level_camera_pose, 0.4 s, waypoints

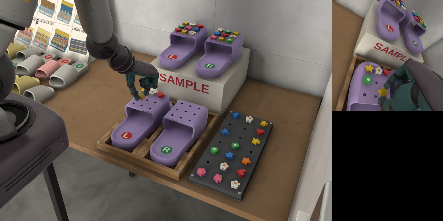R -71 545 822, 3 100 2, 74 -4 67, 8, tips 15 29 125, 16 61 126, 6 44 69, -10 41 60, -22 40 55. Base. Camera 656, 0 59 80, 100 0 0
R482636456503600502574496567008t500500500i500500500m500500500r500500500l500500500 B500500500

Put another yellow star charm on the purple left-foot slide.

R482638456503600502574496567000t501506498i501494499
